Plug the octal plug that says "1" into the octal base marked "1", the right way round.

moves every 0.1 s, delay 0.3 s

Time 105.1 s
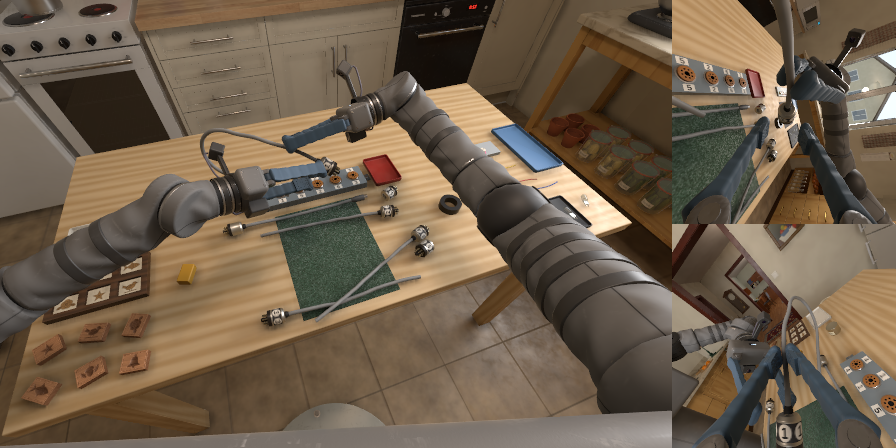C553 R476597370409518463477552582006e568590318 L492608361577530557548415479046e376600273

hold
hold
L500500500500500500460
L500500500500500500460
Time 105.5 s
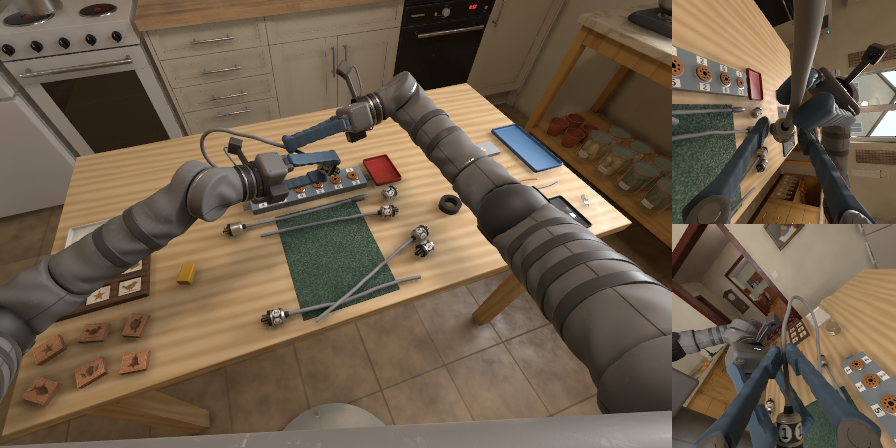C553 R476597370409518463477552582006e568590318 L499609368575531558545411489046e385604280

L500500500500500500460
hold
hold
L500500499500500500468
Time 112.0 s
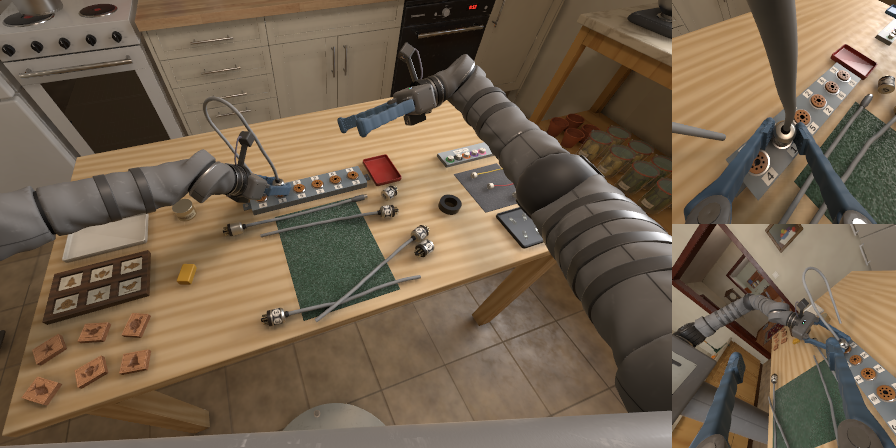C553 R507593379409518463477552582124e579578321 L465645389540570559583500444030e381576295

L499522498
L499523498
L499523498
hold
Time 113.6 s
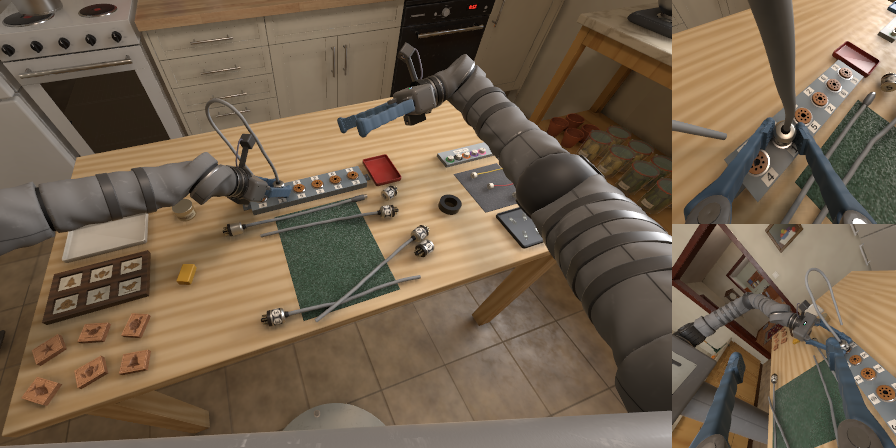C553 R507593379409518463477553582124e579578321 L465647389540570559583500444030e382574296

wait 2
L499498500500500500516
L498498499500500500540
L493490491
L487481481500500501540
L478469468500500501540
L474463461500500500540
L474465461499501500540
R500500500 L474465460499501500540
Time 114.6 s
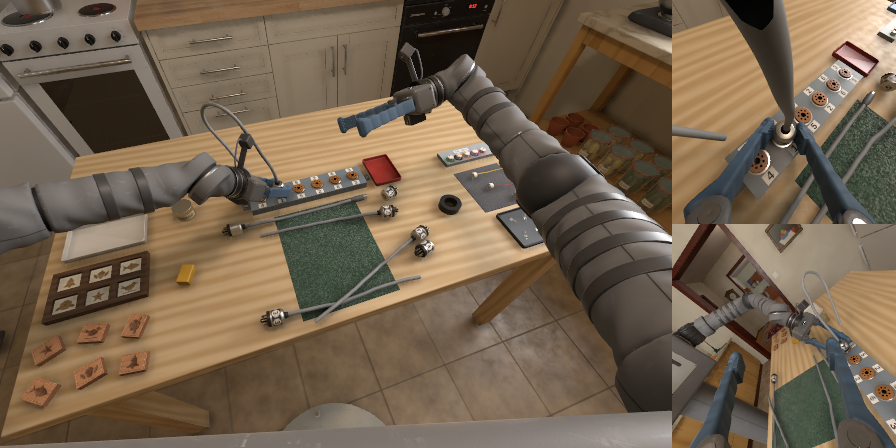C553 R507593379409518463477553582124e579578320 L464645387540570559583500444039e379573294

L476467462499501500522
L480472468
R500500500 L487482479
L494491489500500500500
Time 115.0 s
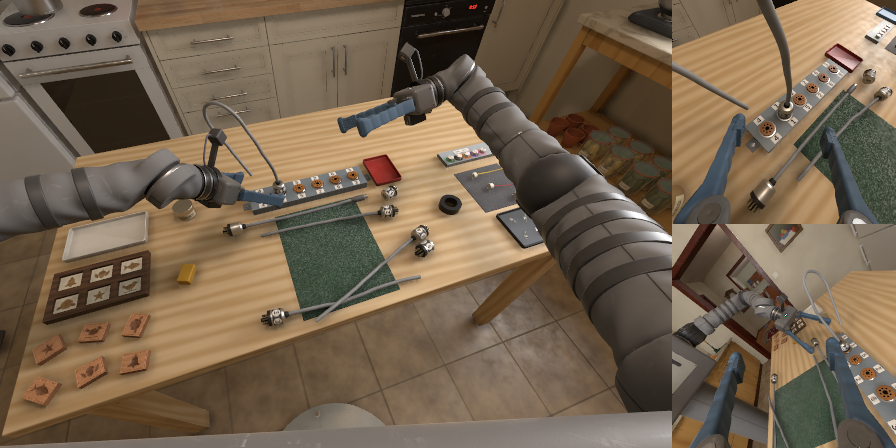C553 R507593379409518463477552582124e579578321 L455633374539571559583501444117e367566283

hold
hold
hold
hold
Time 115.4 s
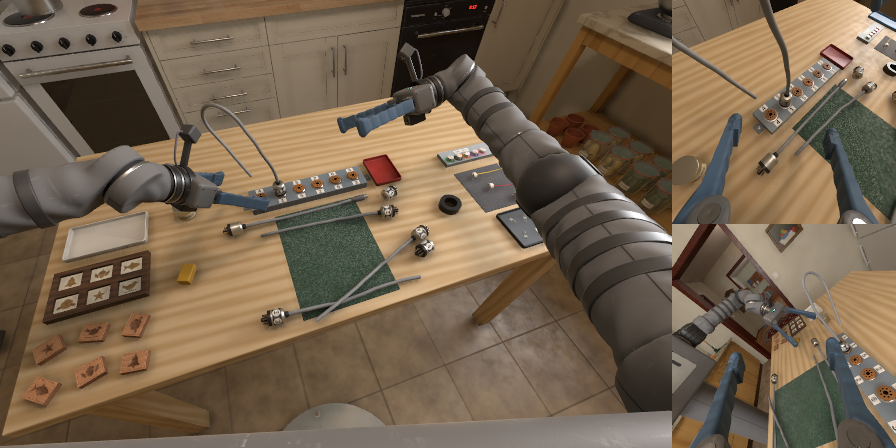C553 R507593379409518463477552582124e579578321 L449625366539571559583501444124e361561275

hold
R506509493503497498500
R513518485507495496500
R519528477511492493500e524514489
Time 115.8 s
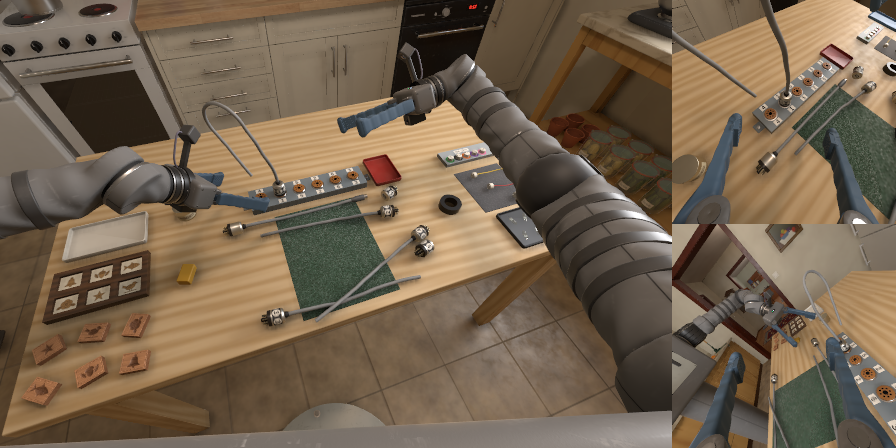C553 R507593379409518463477553582124e579578321 L449625365539571559583501444124e361561275

R522532473514491491500
R523532473516489490500
R523530474516489490460
R523528476516488490460
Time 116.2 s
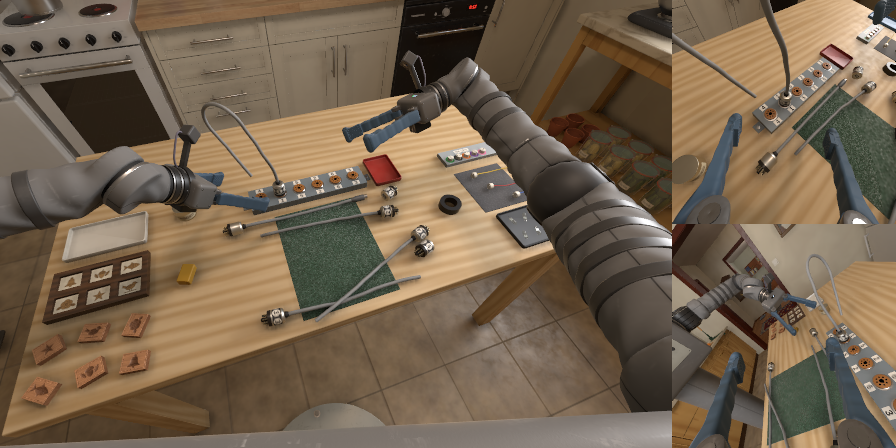C553 R512599374412526459475547585124e583580319 L449625365539571559583501444124e361561275

R522527477516488490460
R522526478516488490500
R522524478516489490460
R522522479516489490460
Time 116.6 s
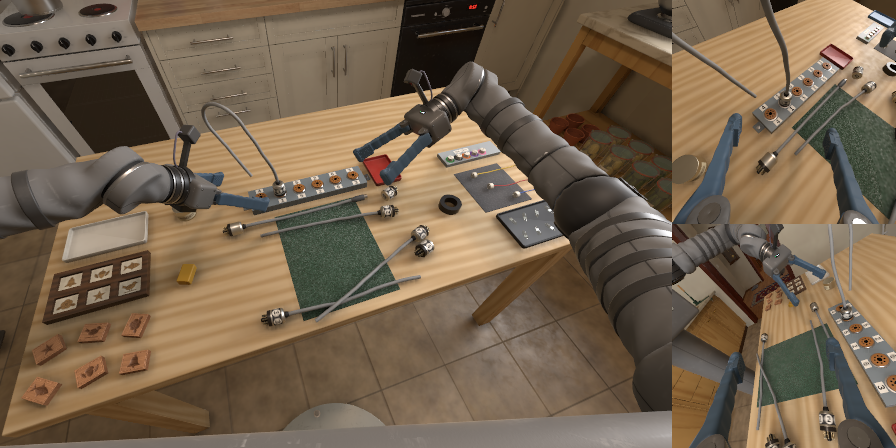C553 R519610365422544456468533589123e593583315 L449625365539571559583501444124e361561275

R523522480516488490460
R522521481516488490460
R522521481516488490462
R521521481516489490500
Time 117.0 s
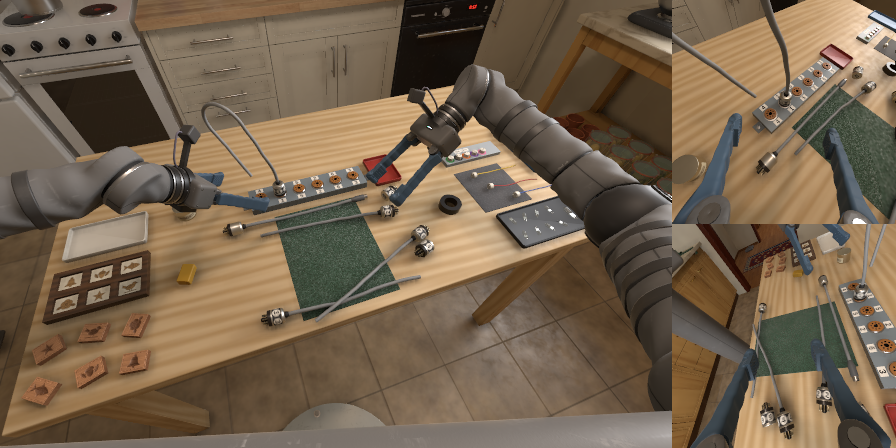C553 R527618358434561456460520589072e602583310 L449625365539571559583501444124e361561275

R521521482516489490500
R519523483515489490500
R516524484514489490500
R511526486511491492500
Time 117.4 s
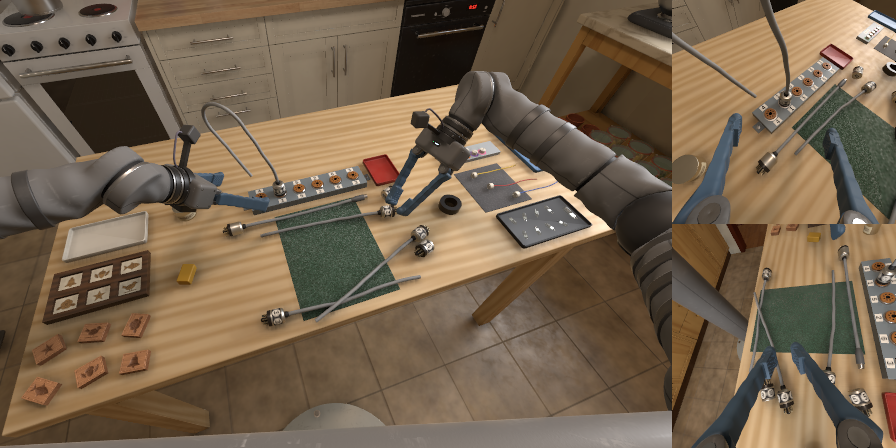C553 R534625351448577462449509586022e611581306 L449625365539571559583501444124e361561275

R506524489508494495500
R502517493
R501509497502499499500
hold
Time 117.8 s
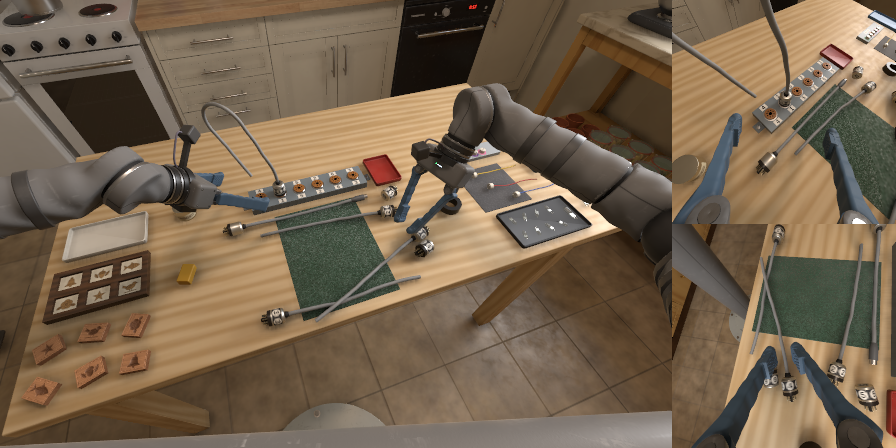C553 R539634346461587469440501580022e617581301 L449625365539571559583501444124e361561275

hold
hold
R495509497499498501500
R491518494498496502500e491513501
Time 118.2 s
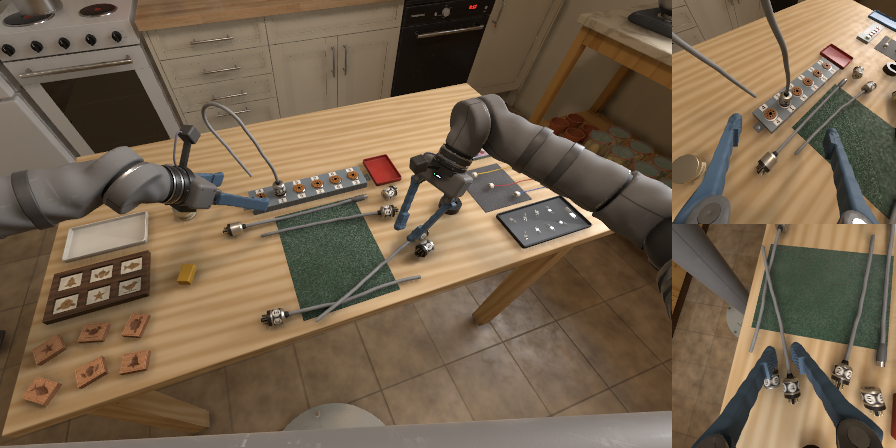C553 R540637344463588471439500579022e618582300 L449625365539571559583501444124e361561275

R489527492498495502500
R490529494498496502500
R493527495
R495524496
R497519497
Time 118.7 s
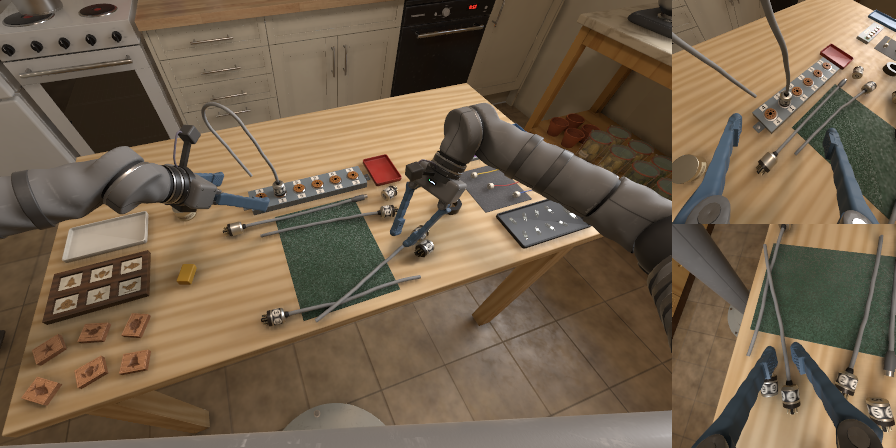C553 R537642343463587468436500577022e616585300 L449625365539571559583501444124e361561275

R498515498
hold
hold
hold
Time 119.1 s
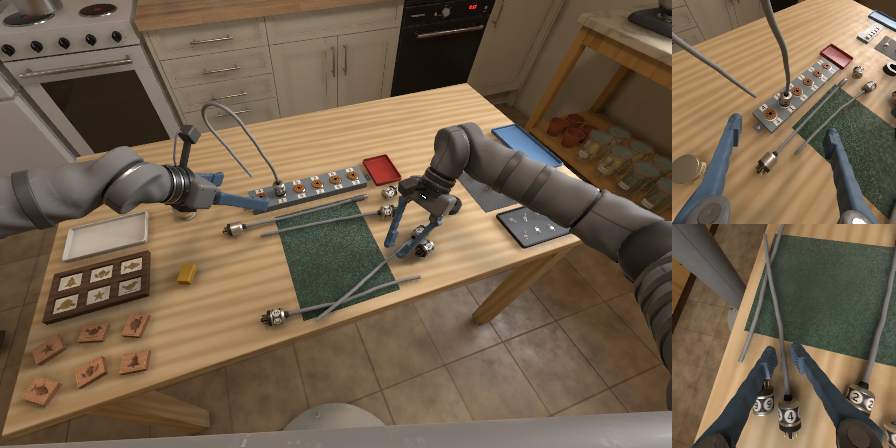C553 R535650341462586466434501575022e614590299 L449625365539571559583501444124e361561275

R500500500501500500478
hold
R500500500500500500500
R500500500
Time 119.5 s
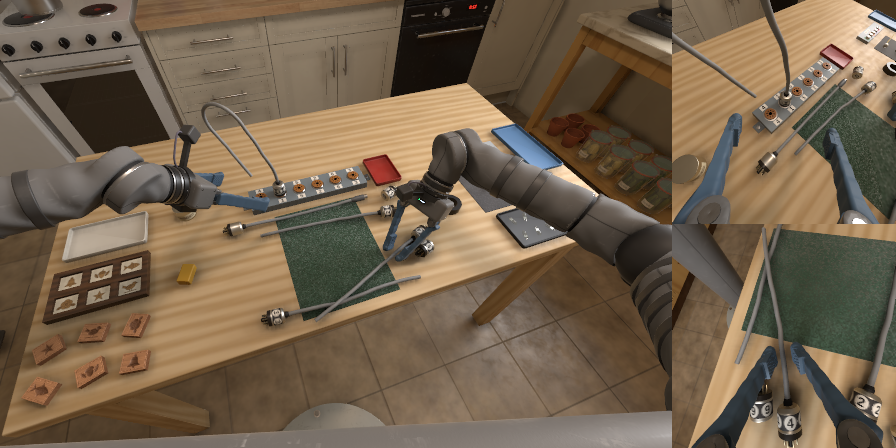C553 R535652341462586467434500575022e613591299 L449625365539571559583501444124e361561275

hold
hold
R500499500
R498495502500499500500
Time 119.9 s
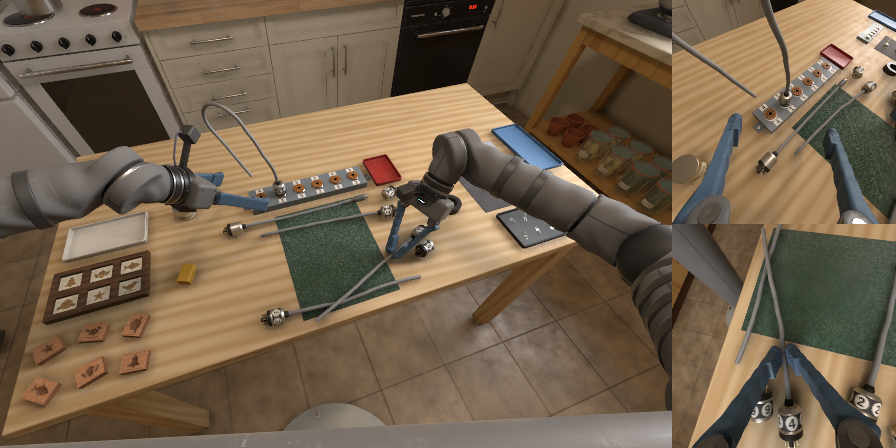C553 R535653341462586467434500575006e613591299 L449625365539571559583501444124e361561275

R496490504500497500500
R492487506500495500500
R489487507500493500500
R486492509500491500500
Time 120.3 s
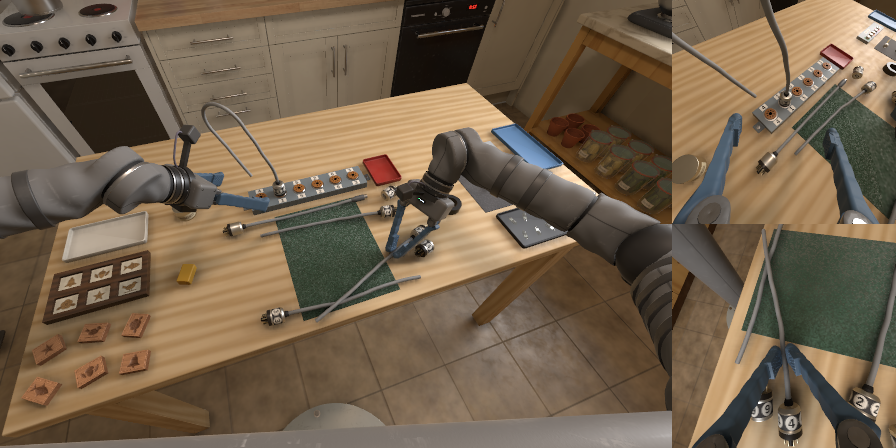C553 R535652341462586467434500575006e613590299 L449625365539571559583501444124e361561275

R485498510500489500500
R487506508500490500500
R490510506501492500500
R494512503501495500500
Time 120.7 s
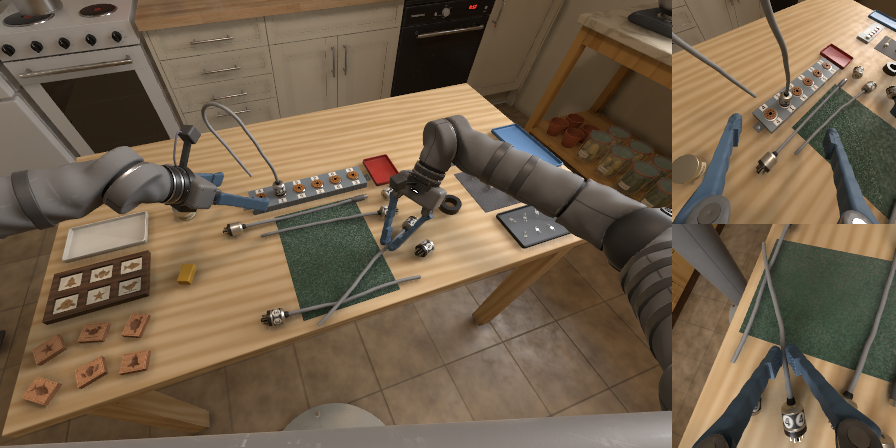C553 R531648344465586463428500569006e609588304 L449625365539571559583501444124e361561275

R496510503501497500518
hold
R500503501
hold
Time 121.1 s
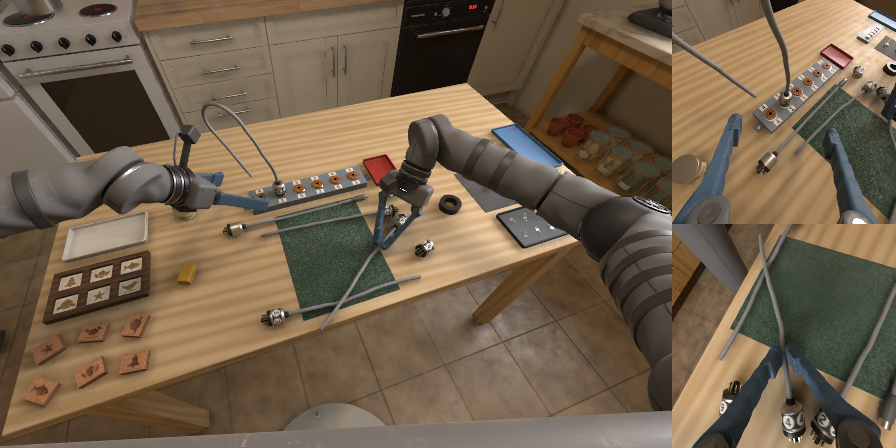C553 R528651346469586461421500562006e602587308 L449625365539571559583501444124e361561275

hold
R500500500
hold
hold
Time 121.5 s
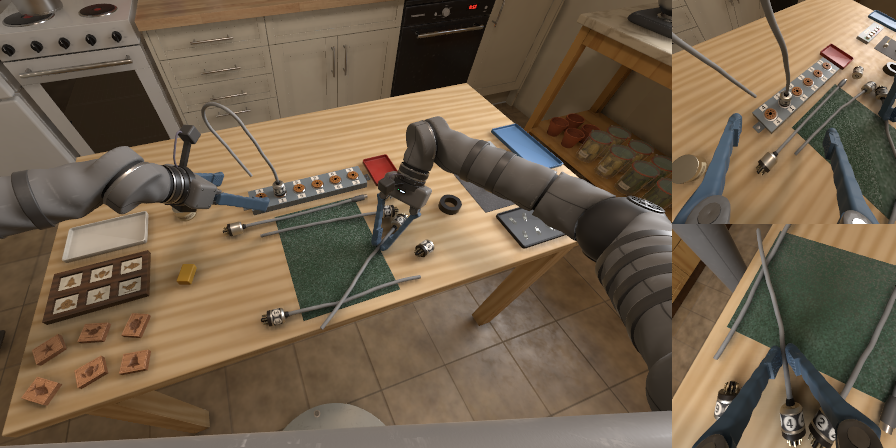C553 R528652346469587461421500561006e601587309 L449625366539571559583501444124e361561275

R500498500
R502487500
R505472501
R511458502e511481502
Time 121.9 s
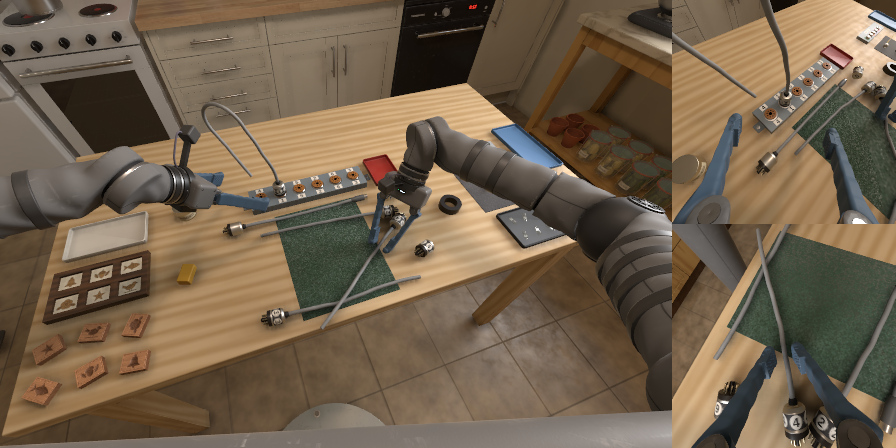C553 R528652346469587461421500561024e601587309 L449625365539571559583501444124e361561275

R516449502500500500540e515476501
R521446502499500500540e517472501
R525446503499499500540e518470500
R523451503499499500540
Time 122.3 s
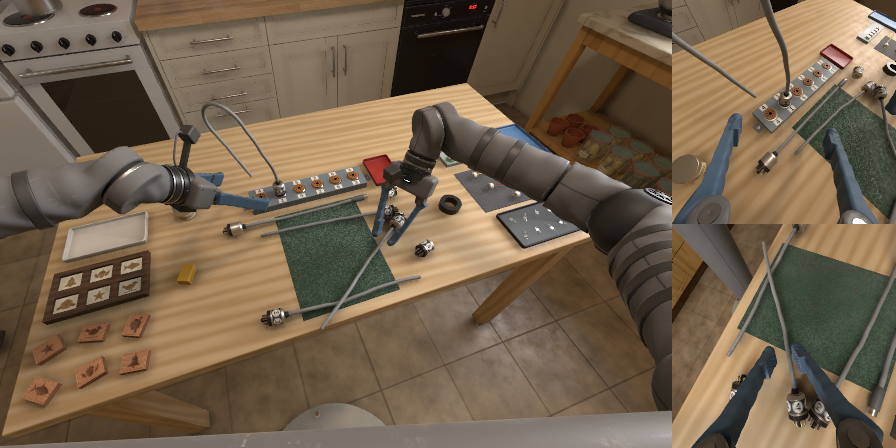C553 R530643347469587461421500562024e604584309 L449625365539571559583501444124e361561275

R519459502499500500540
R512473501499500500540
R506487501500500500540
R502497500500499500540
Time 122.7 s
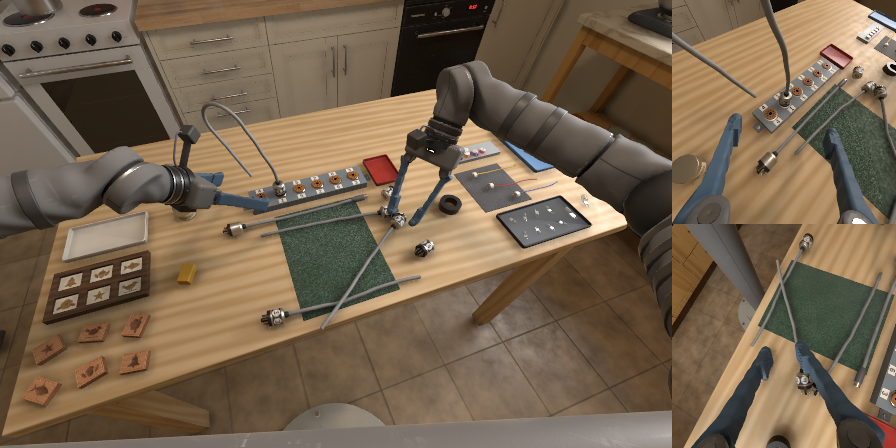C553 R538625348469587461421500561048e610574309 L449625365539571559583501444124e361561275

R500500500500500500531
hold
hold
hold
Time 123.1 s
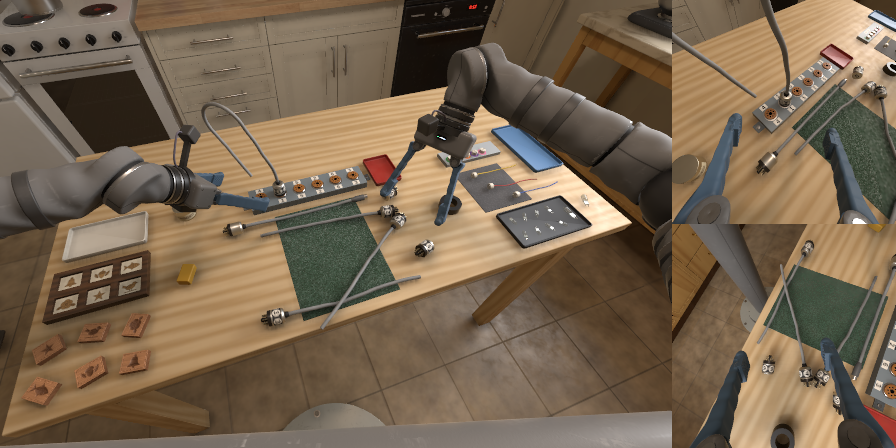C553 R540620348469587461421500561115e612570309 L449625365539571559583501444124e361561275

hold
hold
hold
hold
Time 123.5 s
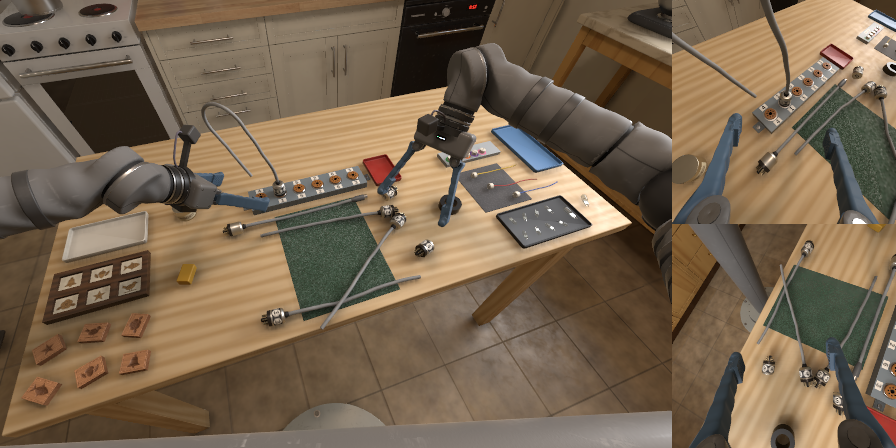C553 R540620348469587461421500561124e612570309 L449625365539571559583501444124e361561275

hold
hold
hold
hold
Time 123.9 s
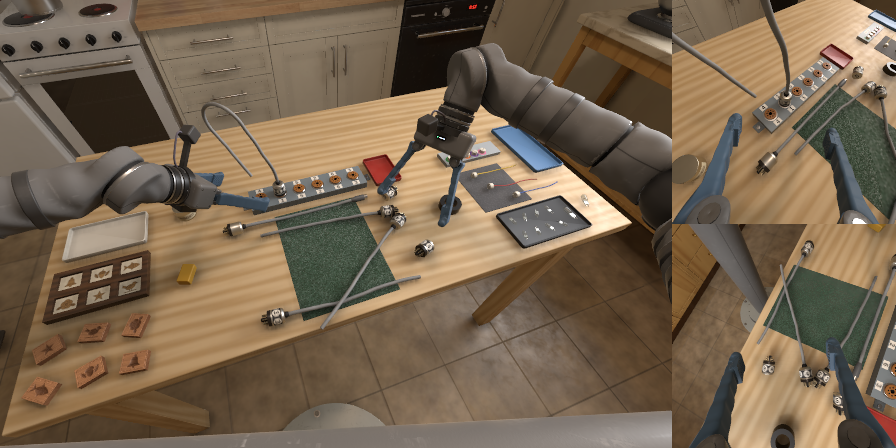C553 R540620348469587461421500561124e612570309 L449625365539571559583501444124e361561275

done
